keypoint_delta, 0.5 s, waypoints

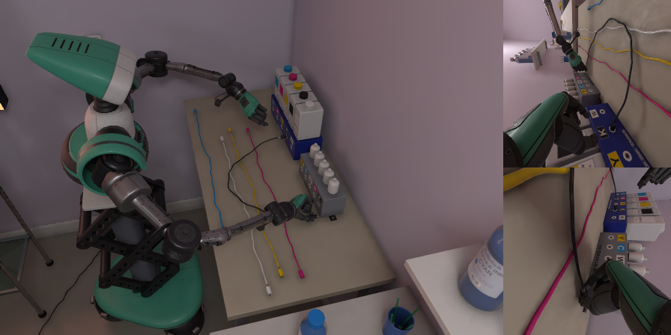R 208 1126 895, 74 67 -1, 1 0 100, 3, tips 15 35 125, 15 62 127, 6 43 74, -10 40 66, -22 39 59. L 48 1000 1302, 74 66 12, -16 0 99, 20, tips 15 -22 125, 15 -72 126, 7 -43 74, -10 -41 66, -22 -39 59. Base. Camera 1138, 0 70 71, 100 1 0

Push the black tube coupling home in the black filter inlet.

R483455501500500504500500495t501509497i502490497m500500495r500500495l501500497 L501500500500500495499500504t500499499i500500499m500500500r500500500l500500499 B500499500
